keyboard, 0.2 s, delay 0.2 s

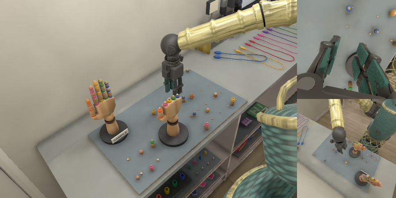R 37 732 817, 0 100 -1, 64 -1 -76, 36. Camera 892, -7 69 72, 99 11 0

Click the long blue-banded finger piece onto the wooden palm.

> d13 f29 w18
